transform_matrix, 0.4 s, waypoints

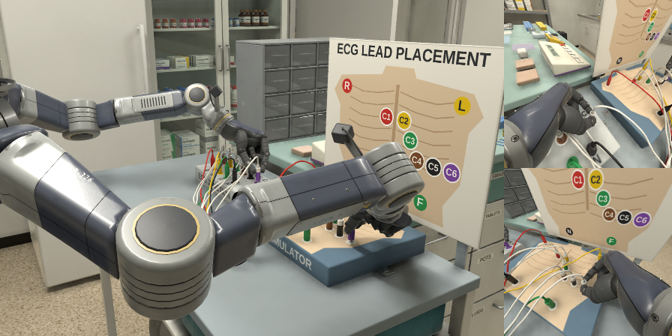R 633 -297 75, -8 61 -79, 99 14 1, 1, tips 14 35 124, 16 58 126, 7 45 63, -10 43 56, -22 41 51. L 654 67 74, -16 -62 -76, -97 26 -1, 1, tips 16 -35 124, 16 -57 125, 7 -45 65, -10 -41 58, -22 -41 53. Base. Camera 108 -844 422, 48 82 -31, 86 -51 -1
right matrix: -0.120 0.990 -0.076 0.633 0.780 0.141 0.609 -0.297 0.614 0.014 -0.789 0.075; gripper: 0.001; thumb: 0.014 0.035 0.124; index: 0.016 0.058 0.126; middle: 0.007 0.045 0.063; ring: -0.010 0.043 0.056; little: -0.022 0.041 0.051
left matrix: -0.202 -0.966 -0.162 0.654 -0.737 0.259 -0.624 0.067 0.644 -0.007 -0.765 0.074; gripper: 0.001; thumb: 0.016 -0.035 0.124; index: 0.016 -0.057 0.125; middle: 0.007 -0.045 0.065; ring: -0.010 -0.041 0.058; little: -0.022 -0.041 0.053
base: 0.000 0.000 0.000

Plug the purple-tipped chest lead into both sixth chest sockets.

right matrix: -0.099 0.992 -0.075 0.633 0.809 0.124 0.575 -0.294 0.580 -0.004 -0.815 0.090; gripper: 0.006; thumb: 0.014 0.032 0.124; index: 0.015 0.061 0.126; ring: -0.010 0.044 0.056; little: -0.021 0.041 0.052
left matrix: -0.204 -0.968 -0.144 0.652 -0.790 0.250 -0.560 0.065 0.578 -0.001 -0.816 0.090; gripper: 0.006; thumb: 0.015 -0.032 0.124; index: 0.016 -0.062 0.125; middle: 0.007 -0.043 0.074; ring: -0.010 -0.040 0.065; little: -0.021 -0.040 0.057
